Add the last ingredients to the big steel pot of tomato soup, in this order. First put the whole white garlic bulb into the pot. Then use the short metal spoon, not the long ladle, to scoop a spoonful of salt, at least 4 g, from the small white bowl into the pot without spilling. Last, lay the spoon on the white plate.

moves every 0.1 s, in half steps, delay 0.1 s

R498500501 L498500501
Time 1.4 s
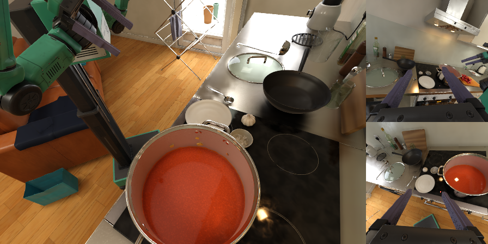C550 R458546356568573504475528407080e386562330 L457537466570513430437464431080e387593525

R505504502
R514512504497500499500
R533528509496502497500
R553544514496502497500 L500498500
R568558515494502497500
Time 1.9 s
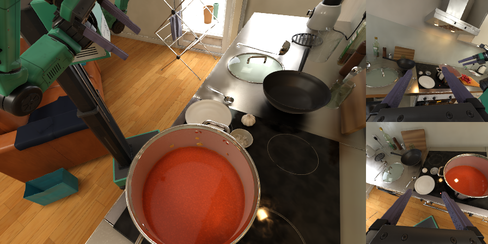C550 R466552358569573502475526407080e386563330 L457537466570513430437464431080e387593525

R576564517493502495500
R580568520493502495500e516490491
R580568520491502496500e529482482
R579568518491502496500e538472479
R579568518493502495500e550468479
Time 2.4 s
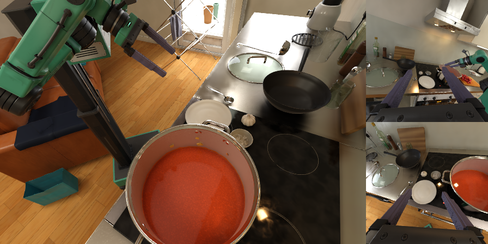C550 R489573363571570494473519406080e392559327 L457537466570513430437464431080e387593525

R580566520492502493500e564468478
R580566520492502493500e577472482
R580568520493502495500e590476489
R579568518493502495500
R578568516491502496500
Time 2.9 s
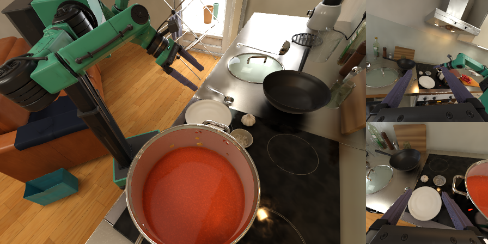C550 R510590367573567489473514405080e414551323 L457537466570513430437464431080e388593525

R578568516491502496500
R578570514492502493500
R577570510492502493500
R575570504490502494500
R575572499490504494495
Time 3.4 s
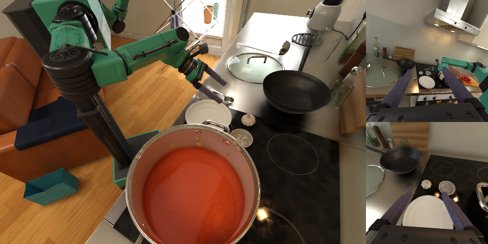C550 R531609370576563482471507404080e439550330 L457537466570513430437464431080e388593525

R571572497490504494500e579506548
R565568494490502494494e566512548
R550550491493502495500e547514540
R529534491494502497500
R514516492
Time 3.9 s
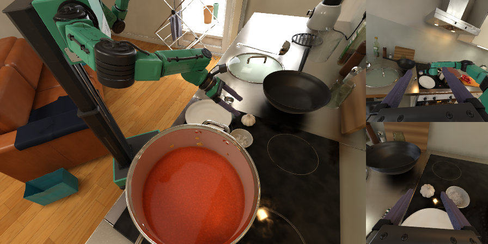C550 R547625368578558475469500405074e455553341 L458537466570513430437464431080e387593525

hold
hold
hold
hold
hold
